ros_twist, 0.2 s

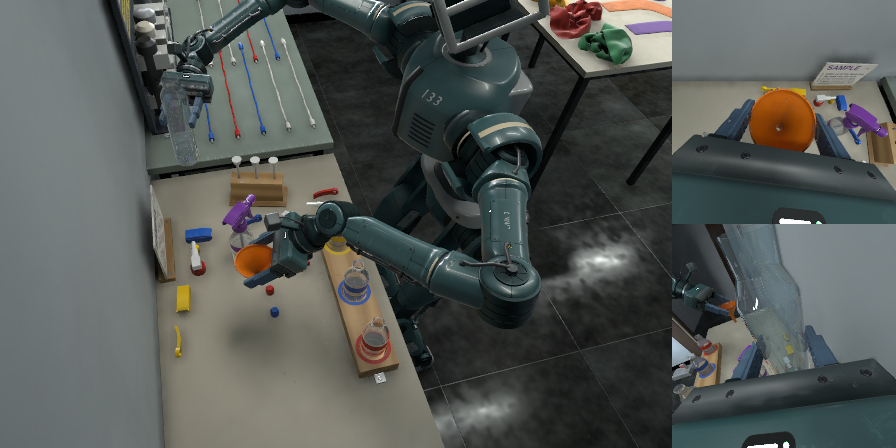R 623 -149 333, 35 91 -22, 94 -35 2, 55. L 526 231 271, 72 -20 -67, -28 -96 -1, 79. Base. Camera 564 803 1087, -21 -60 -78, -96 28 4

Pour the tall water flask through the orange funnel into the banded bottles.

right_twist: {linear: {x: 0.003, y: -0.003, z: -0.056}, angular: {x: 0.00, y: 0.00, z: 0.00}}
right_gripper: {position: 0.049}
left_twist: {linear: {x: 0.000, y: 0.000, z: 0.000}, angular: {x: 0.00, y: 0.00, z: 0.00}}
left_gripper: {position: 0.073}
cmd_vel: {linear: {x: 0.002, y: -0.001}, angular: {z: 0.00}}
